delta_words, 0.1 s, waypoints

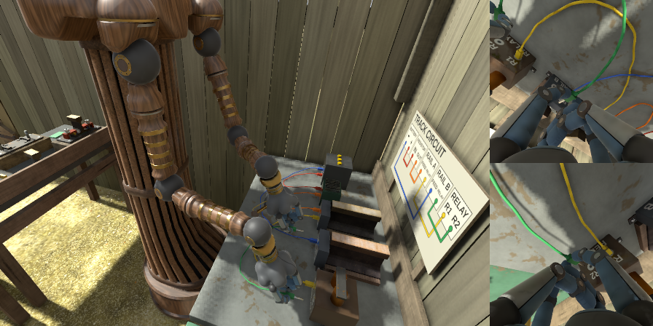R 169 795 424, 40 91 -13, 86 -42 -28, 0, tips 0 35 114, 15 0 179, 1 -8 139, -14 0 179. L 206 723 647, 41 90 -13, -86 43 27, 0, tips 0 -35 114, 14 0 179, 0 7 138, -15 0 179. Base. Camera 860, 2 55 83, 100 -4 0

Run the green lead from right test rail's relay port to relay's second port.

R right 1 cw 1t500499506i490501495m499494491r510501495 L left 1 down 1 ccw 1t500501507i489500494m500508488r511500494 B500500500
